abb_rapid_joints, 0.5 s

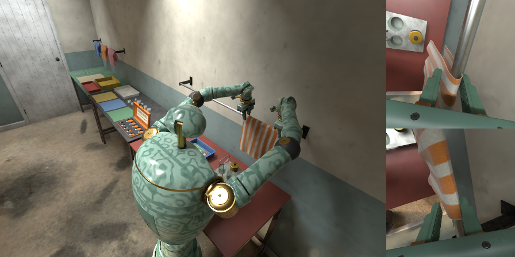R joints 122 16 -107 54 -106 102 -84, 634 -157 470, 30 -1 -95, 95 -3 30, 29. L joints 125 3 -121 43 -88 97 -87, 641 92 472, 30 0 -95, 95 -3 30, 29. Torso joints 399. Base. Camera -332 -506 1084, 55 63 -55, 76 -65 2
T_ROB_R: MoveAbsJ [122.3,15.8,-107.5,54.2,-105.7,102.2,-84.3], vmax, fine, tool0;
T_ROB_R: g_MoveTo 29.1;
T_ROB_L: MoveAbsJ [125.4,2.7,-120.9,43.2,-87.9,96.5,-87.0], vmax, fine, tool0;
T_ROB_L: g_MoveTo 29.4;
Set_torso [399.0];
Set_base [0.0,0.0,0.0];

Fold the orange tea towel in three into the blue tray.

T_ROB_R: MoveAbsJ [122.6,15.7,-107.6,53.9,-105.4,103.1,-84.8], vmax, fine, tool0;
T_ROB_R: g_MoveTo 3.2;
T_ROB_L: MoveAbsJ [125.8,2.9,-120.8,43.7,-87.8,97.0,-86.4], vmax, fine, tool0;
T_ROB_L: g_MoveTo 0.2;
